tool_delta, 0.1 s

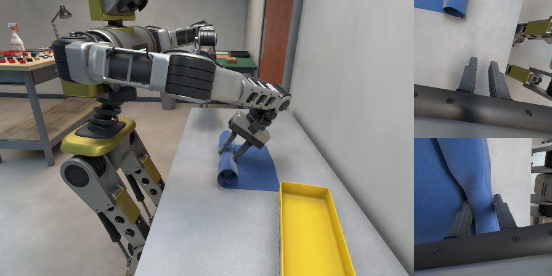R 68 359 668, -56 83 3, -82 -56 5, 35. L -2 261 897, -2 93 -37, -100 0 6, 20. Base. Camera 1241, 1 42 91, 100 -2 0

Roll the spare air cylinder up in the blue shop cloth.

R500498502476500500514 L500500500 B500500500
